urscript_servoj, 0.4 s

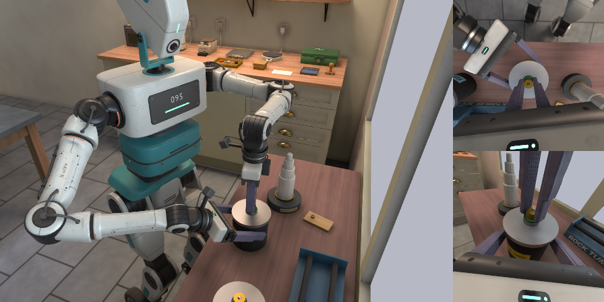R joints 49 50 -74 109 -93 24 -30, 469 -11 70, 31 83 -47, 94 -35 -1, 109. L joints 90 8 -84 81 -90 96 -77, 468 -12 146, -1 0 -100, -51 86 0, 24. Torso joints 349. Base. Camera 888 -587 779, -57 63 -53, 74 67 0
servoj([0.8636, 0.8686, -1.2976, 1.9058, -1.6145, 0.4205, -0.5249]) # right
rq_move(37) # right
servoj([1.5713, 0.1480, -1.4722, 1.4059, -1.5769, 1.6678, -1.3514]) # left
rq_move(207) # left
set_torso([0.349])
set_base([0.000, 0.000, 0.0000])

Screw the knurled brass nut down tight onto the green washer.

servoj([0.8632, 0.8693, -1.2983, 1.9066, -1.6158, 0.4191, -0.5265]) # right
rq_move(47) # right
servoj([1.5752, 0.1489, -1.4776, 1.4032, -1.5808, 1.6636, -2.0568]) # left
rq_move(216) # left
set_base([0.000, 0.000, 0.0002])
